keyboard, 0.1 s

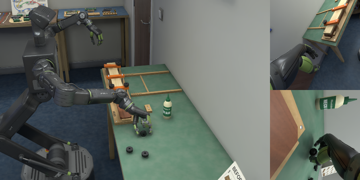R 43 897 1181, 14 71 -69, 98 0 19, 26, tips 15 18 124, 15 76 126, 6 43 74, -10 40 66, -21 39 59. L -294 764 2107, 0 100 0, -92 0 40, 26, tips 15 -26 124, 24 -67 126, 6 -67 126, -10 -40 66, -21 -39 59. Base. Camera 916, 0 48 87, 100 0 0

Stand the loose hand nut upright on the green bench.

R> a1 r2 s1 i3 j1
